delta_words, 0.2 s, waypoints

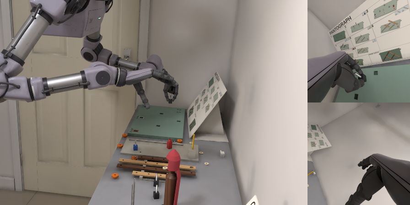R 38 344 1147, 71 71 0, 64 -64 42, 96, tips 15 -12 123, 26 105 124, 5 106 125, -16 106 122, -40 102 103. L 121 551 1759, 1 100 -1, -91 0 -42, 3, tips 14 -34 124, 22 -60 125, 5 -45 63, -12 -43 56, -28 -40 50. Base. Camera 690, 2 31 95, 100 -6 0

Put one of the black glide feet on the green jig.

R right 0i500500500m500500500r500500500 L right 51 down 57 near 13 cw 6 tipright 1 close 3t505479493i498521491m500500500r500500500l500500500 B500500500
